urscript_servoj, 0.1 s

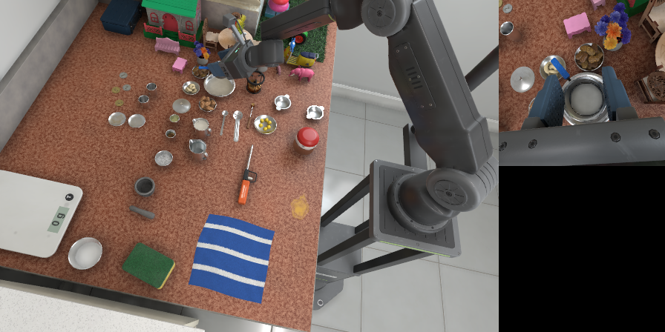R joints 39 54 85 114 19 50, 515 -328 91, 75 -23 -62, -30 -96 0, 45. Camera 384 296 741, -2 -45 -89, -98 -19 11
servoj([0.6886, 0.9380, 1.4834, 1.9917, 0.3300, 0.8787])
rq_move(132)

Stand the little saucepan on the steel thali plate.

servoj([0.6872, 0.9925, 1.4545, 2.0577, 0.3407, 0.8096])
rq_move(159)
